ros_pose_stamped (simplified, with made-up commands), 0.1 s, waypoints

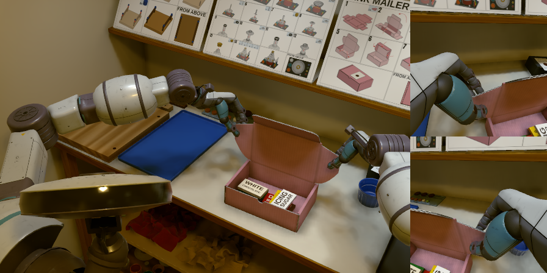R 900 -211 1010, 1 57 -82, 100 3 3, 9, tips 21 36 154, 24 76 155, 8 55 92. L 894 115 1011, 4 -57 -82, -100 -4 -2, 23, tips 21 -36 153, 30 -79 154, 6 -79 154. Base. Camera -223 -468 1852, 69 44 -57, 54 -84 0
right_pose: {position: {x: 0.9005, y: -0.2112, z: 1.0103}, orientation: {x: -0.663, y: -0.686, z: -0.218, w: 0.206}}
right_gripper: {position: 0.0090}
right_thumb: {thumb_x: 0.0215, thumb_y: 0.0357, thumb_z: 0.1537}
right_index: {index_x: 0.0239, index_y: 0.0756, index_z: 0.1553}
right_middle: {middle_x: 0.0085, middle_y: 0.0546, middle_z: 0.0924}
left_pose: {position: {x: 0.8935, y: 0.1148, z: 1.0106}, orientation: {x: 0.686, y: -0.662, z: 0.222, w: 0.202}}
left_gripper: {position: 0.0225}
left_thumb: {thumb_x: 0.0214, thumb_y: -0.0364, thumb_z: 0.1531}
left_index: {index_x: 0.0296, index_y: -0.0792, index_z: 0.1544}
left_middle: {middle_x: 0.0060, middle_y: -0.0795, middle_z: 0.1542}
base: {forward: 0.0000, left: 0.0000, turn_left: 0.000}

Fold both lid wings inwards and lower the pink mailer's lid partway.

right_pose: {position: {x: 0.9003, y: -0.2092, z: 1.0064}, orientation: {x: -0.663, y: -0.685, z: -0.218, w: 0.207}}
right_gripper: {position: 0.0000}
right_thumb: {thumb_x: 0.0215, thumb_y: 0.0437, thumb_z: 0.1537}
right_index: {index_x: 0.0247, index_y: 0.0678, index_z: 0.1553}
right_middle: {middle_x: 0.0086, middle_y: 0.0546, middle_z: 0.0921}
left_pose: {position: {x: 0.8920, y: 0.1126, z: 1.0062}, orientation: {x: 0.687, y: -0.662, z: 0.223, w: 0.200}}
left_gripper: {position: 0.0131}
left_thumb: {thumb_x: 0.0214, thumb_y: -0.0413, thumb_z: 0.1531}
left_index: {index_x: 0.0296, index_y: -0.0739, index_z: 0.1544}
left_middle: {middle_x: 0.0060, middle_y: -0.0742, middle_z: 0.1542}
base: {forward: 0.0000, left: -0.0001, turn_left: -0.001}
